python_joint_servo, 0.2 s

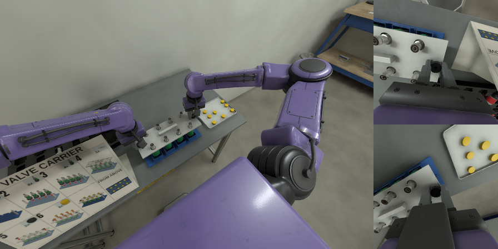R joints 117 67 53 117 -60 -89 89, 444 -294 129, 0 -1 -100, -29 -96 0, 26. L joints 114 13 59 100 -49 -74 98, 442 0 129, 0 0 -100, -2 100 0, 26. Torso joints 824. Base. Head -33 56. Camera 111 -39 668, 47 -30 -83, -54 -84 0
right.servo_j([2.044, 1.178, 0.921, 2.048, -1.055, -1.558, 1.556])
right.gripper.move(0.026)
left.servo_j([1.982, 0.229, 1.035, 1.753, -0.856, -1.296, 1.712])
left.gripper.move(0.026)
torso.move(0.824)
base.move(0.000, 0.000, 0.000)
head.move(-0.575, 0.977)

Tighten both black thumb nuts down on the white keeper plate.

right.servo_j([2.105, 1.162, 0.851, 2.049, -1.049, -1.520, 2.243])
right.gripper.move(0.000)
left.servo_j([1.871, 0.285, 1.148, 1.754, -0.923, -1.426, 1.085])
left.gripper.move(0.000)
